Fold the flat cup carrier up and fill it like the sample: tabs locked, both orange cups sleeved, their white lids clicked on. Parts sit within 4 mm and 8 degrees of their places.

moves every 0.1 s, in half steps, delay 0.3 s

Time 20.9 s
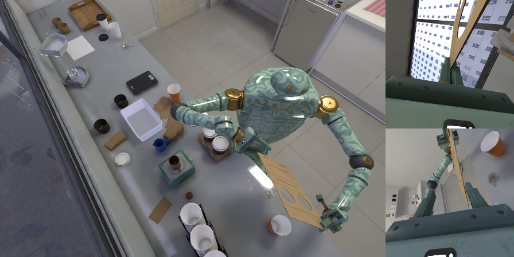C561 R568703329579544458441572464066e473709393 L609709261430432478441572464001e692736329

R518538473496496500500
R527530478
R528522484
R518510491
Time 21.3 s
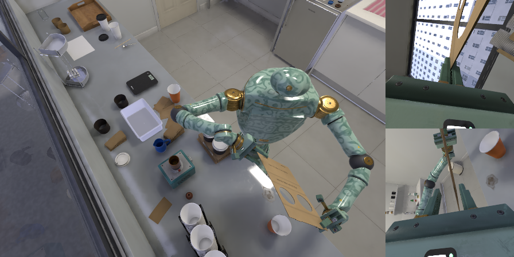C561 R570711323581543460443572460040e473713389 L609709261430432478441573464001e692736329

hold
hold
R501500502500500500482
R501500502
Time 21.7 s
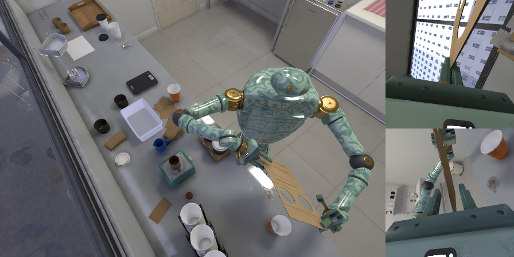C561 R574714321581542460443572460040e475714386 L609709261430432478441573464001e692736329

hold
hold
R501498502500500500478
hold
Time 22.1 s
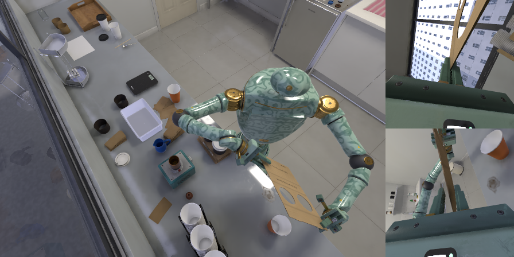C561 R574714321581542460443572460022e475714385 L609709261430432478441573464001e692736329

hold
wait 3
R496500500502502499500 L503494505490494503500
R492502497506504499500 L506486508478486504500
R487502495511508499500 L506482513466476508500
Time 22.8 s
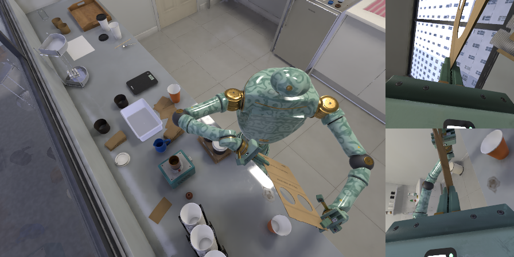C561 R574714321581542460443572460001e475714385 L609709261430432478441573464001e692736329

R485502496513510498500 L506480517456470511500
R482504495516512496500 L504480522450466511500
R479506495515512495500 L503482528445464511500
R479506495515514495500 L500484531445464511500
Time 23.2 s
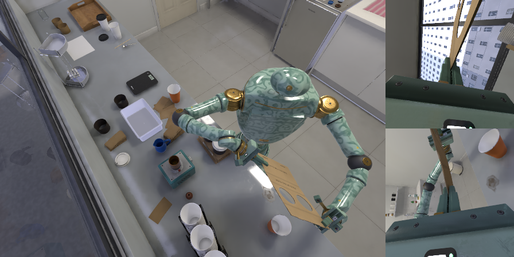C561 R572715320580544460442574466001e475713386 L610706263436425482444561444001e689740329

R479504495518514496500e495490513 L496488533445464511500
R479504495517514494500 L495490536445464511500
R480506496517514494500 L495492538445464511500
R478506495517514494500 L491496540444464512500
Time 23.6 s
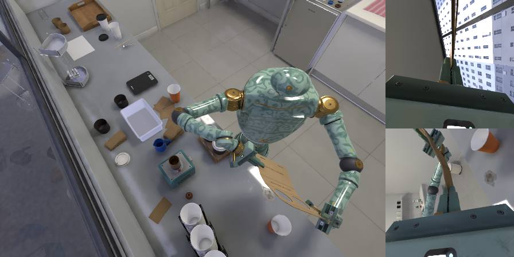C561 R568716319578546458442579479001e474713388 L610703267445417496457533416001e683744328

R478506495517514494500 L487498542443464511500
R479506497516514492500 L485502541443464511500
R479506497516514492500 L483504542443466511500
R479508497516514492500 L481508543443466511500
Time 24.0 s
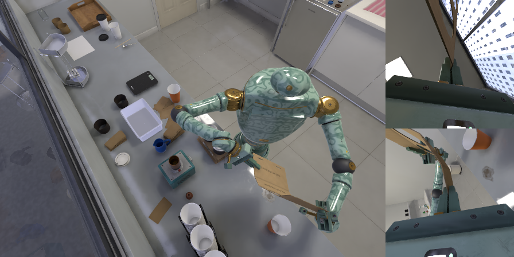C561 R563717318576549457444583496001e473712391 L609702276452415520483487402001e673746327

R479508497516514492500 L479512544441466511500
R479508497516516492500 L477516543441468511500
R479506497516516492500 L473518540441468511500
R479508499515514490500 L472522538441468511500
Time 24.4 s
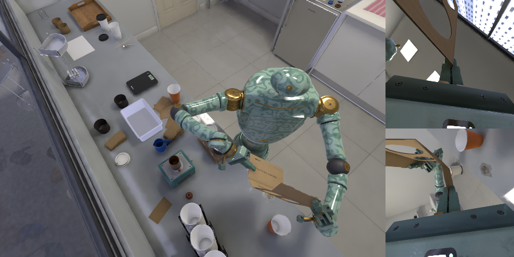C561 R559719317575550456449585510001e472713393 L606703284451422539507452412001e668744326

R479508499515514490500 L471524537441470511500
R479508499515516490500 L470526535439470512500
R478508500515516490500 L469528533439472512500
R478508500514516488500 L470530529439472512500
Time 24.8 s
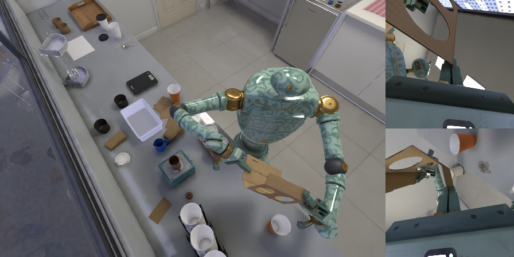C561 R554721316573550454457586526001e471714397 L599708293445441559532420449001e663740325

R479508499514516488500 L469532527439472512500
R480508501513516489500 L469534522438474515500e519492497
R480510501513516489500 L469534518438476515500
R479510502513516489500 L468534516438476515500
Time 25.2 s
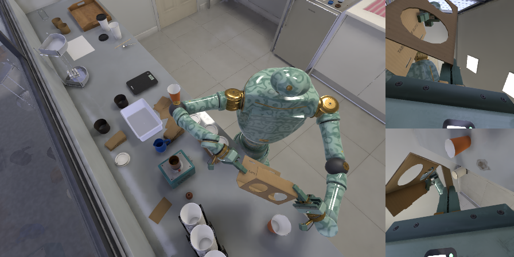C561 R550723316572550452466586538001e470715400 L593713299438460568545411489001e664739325

R480508501513516487500 L467536514439478517500
R482508500512516488500 L470534511444480517500
R485508501511514490500 L474530506449482514500
R487506502507510492500 L479522504462486512500
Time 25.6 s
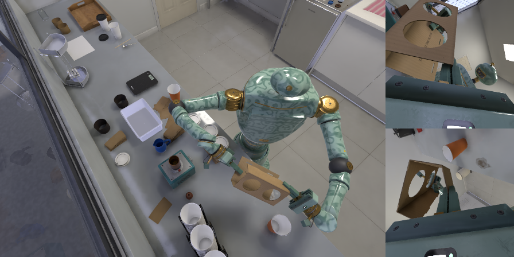C561 R545725316570549448479584551001e468716404 L585722304428486568553426542001e668739325

R490502503505508493500 L486516503473490509500
R496500500503506496500 L494508501485494505500
hold
hold
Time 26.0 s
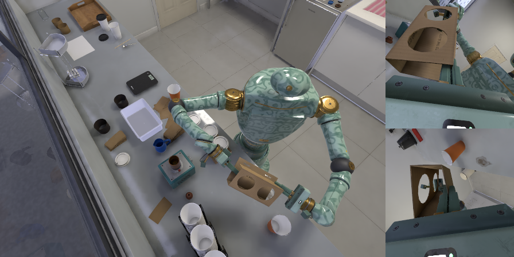C561 R542727316569548446489581558001e468717407 L580728305421500562554450568001e671740325

hold
L497512508
L496522515498496501500
L496522515
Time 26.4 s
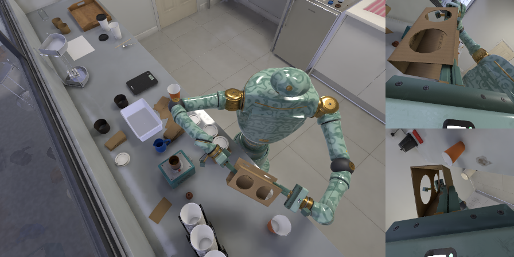C561 R541727316569548446491580559001e468717407 L580729305421502561553454571001e671740325

L499514512
L499508507
L501504506
L503500505
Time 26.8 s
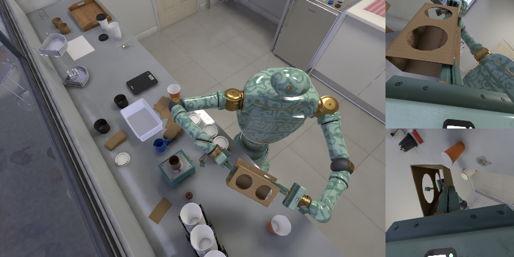C561 R541727316569548446491580559001e468717407 L579733308420502560553455572001e673744326

L503498505
L503496505
L503498505
L502498504
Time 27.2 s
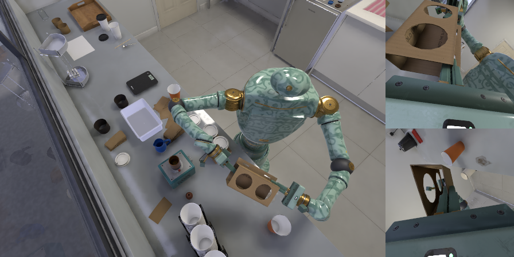C561 R542727316569548446490580559001e468717407 L579733309420502560553455572001e674745327

hold
hold
hold
L503496505502502499500
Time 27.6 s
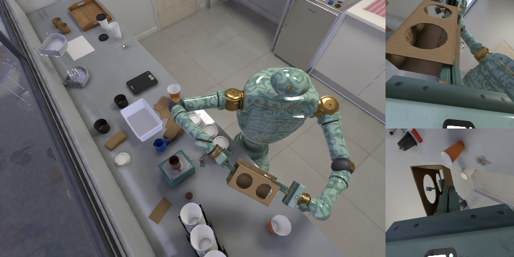C561 R542727316569548446490580559001e468717407 L580733309420502559552455572001e675745327

R498498501 L505494511504502498500
L506498513504502498500
L504502512
L501504506500500500500
L499504503
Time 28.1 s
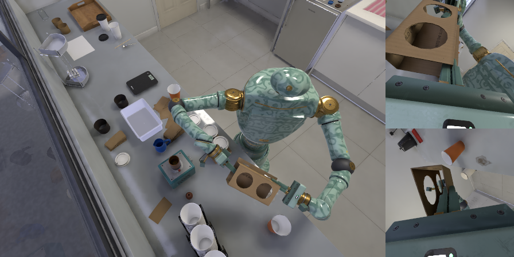C561 R542727316569548446490580559001e468717407 L580732311420501560553453571001e675745327

L498504501
L497504499
L497504499
L497506499
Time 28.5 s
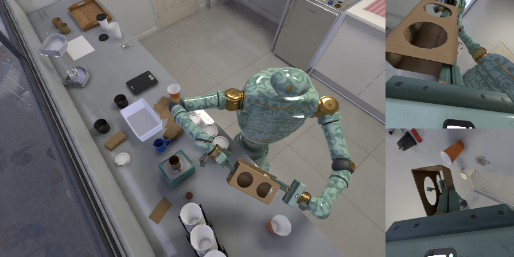C561 R542727316569548447490580559001e468717407 L580733311420500560553453571001e676746327

L496506497
L496506497
L496506497
L496506497
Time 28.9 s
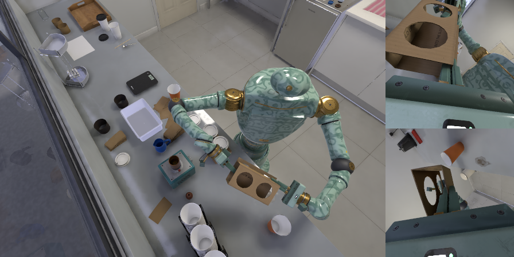C561 R541727316569549446490580559001e468717407 L580733311420500561554453570001e674746327

hold
hold
hold
L500504504496498497500
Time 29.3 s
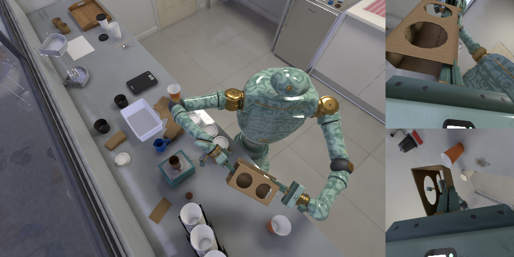C561 R541727316568549446489580559001e468717407 L579734310421499561554453570001e674746327

L502504508493496499500
L501506511
L500508509
L499506507
L501504506
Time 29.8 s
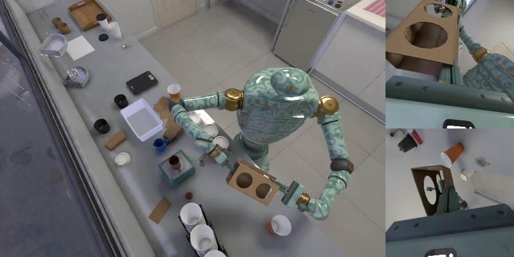C561 R541727316569549446489580559001e468717407 L580734311420500560553455572001e675747328

L502502508
L503502510
R498496496 L503502510
L503502510
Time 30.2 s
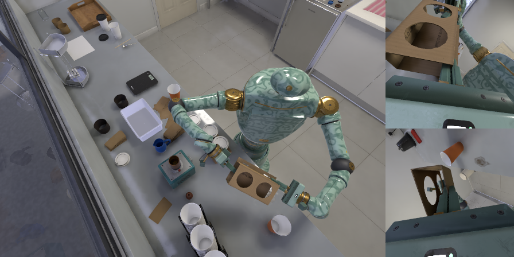C561 R542727316569549447489580559001e468717407 L580734311419499559553455572001e676748328

L503500510
L504500512
L504500512
L504500512
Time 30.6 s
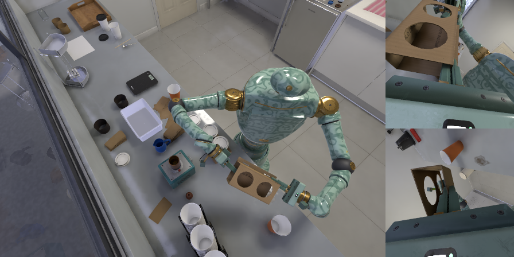C561 R542727316570549448488580559001e468717407 L581734312419500558552455572001e678748328

L504500512
L504500512
hold
hold
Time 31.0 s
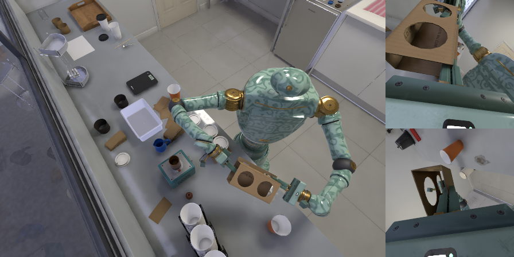C561 R542727316570548448489580559001e468717407 L581733313419500558552455573001e678748328

hold
R501500502500500500500
hold
R500498500
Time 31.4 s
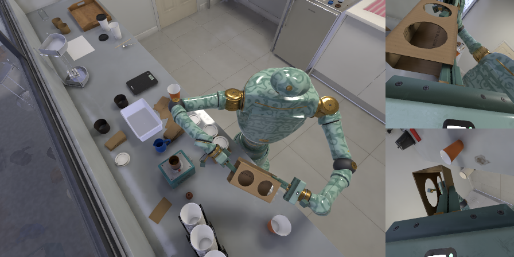C561 R542727316570548448489580559001e468717407 L581733313419501558552455573001e679748329

hold
hold
R501500502500500500500
hold
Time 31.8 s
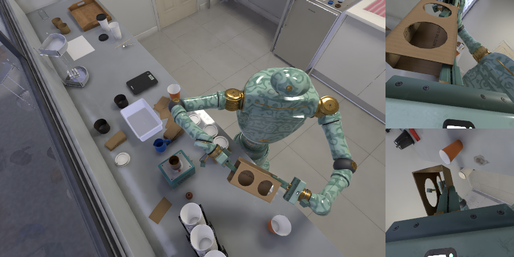C561 R542727317570549448488580559001e468717406 L581733314419501558552455573001e679748329

hold
R500498500
R501498502500500500500
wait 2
R500500500
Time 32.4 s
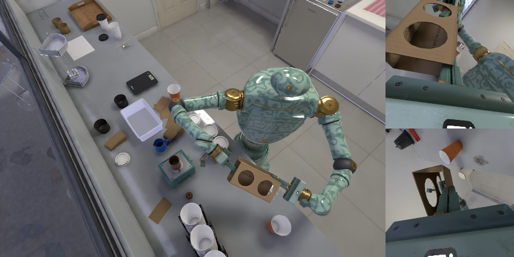C561 R542727317570549448487580559001e468717406 L582733314419501558552455573001e679748329

R500500500500500500517
hold
hold
hold
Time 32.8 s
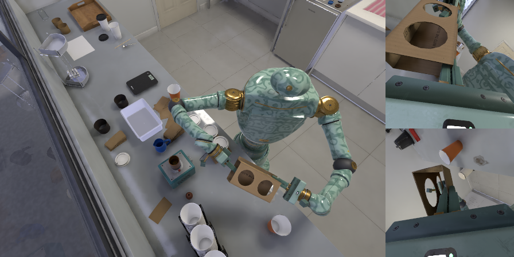C561 R542727317570550448487580559002e468717407 L581733314419501559552455573001e679748329

hold
R487490506500506496500 L501498502500502500500
R469478513499508494500
R453468526 L501498502
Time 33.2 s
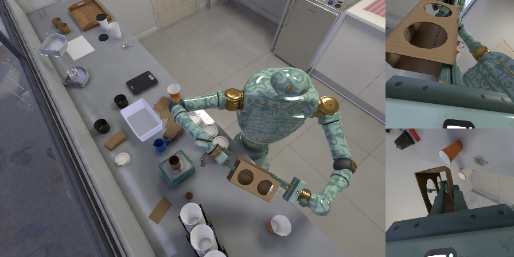C561 R542727317570550448487580559018e468717406 L581733314420502559552455572001e679747328

R445462538
R452464537 L504516500496500500500
R461472530 L508540503492498497500
R478484518 L513570503485498496500
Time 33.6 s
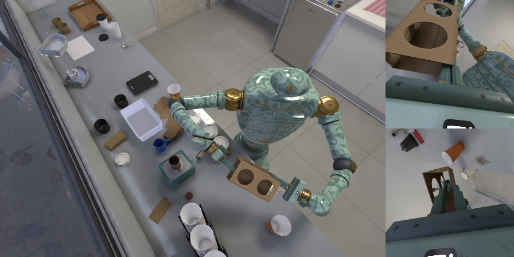C561 R535722321569547445491580559018e467718415 L582733314420502560553455572001e678747328

L518596505474498497500
L521614505466498495500
L522620505461500493500
L521624505457502490500
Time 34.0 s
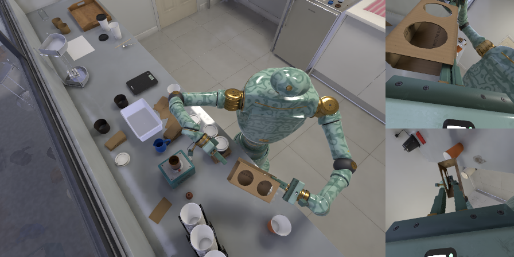C561 R528718326569547445492580559018e467719419 L583741314420506559552459575001e681750330

L521624505457502490500
L520620504460502491500
L517608503467504492500
L511586504477504494500
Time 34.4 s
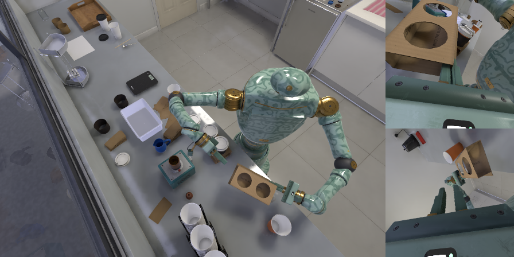C561 R528718326569547445491580559018e467718419 L588770315420528553550482585001e687756334

L505562502487502495500
L503534501
L503512501497500499500
hold
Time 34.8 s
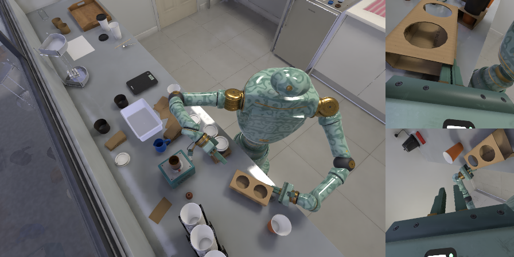C561 R528718326569548445491580559018e467718419 L590790316423542548552497586001e688760336

L500498500
hold
hold
hold
